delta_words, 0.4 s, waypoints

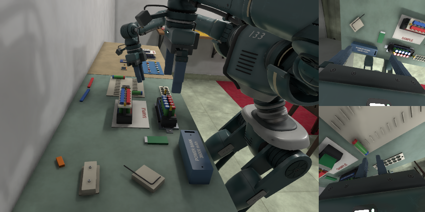R -47 345 917, 30 95 -11, 27 3 96, 25. L 51 178 499, 0 100 0, -12 0 99, 110. Base. Camera 417, 5 46 89, 99 -11 0

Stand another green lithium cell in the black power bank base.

R left 60 down 20 away 100 tipaway 4 ccw 14 tipleft 26 L right 0 B500500500
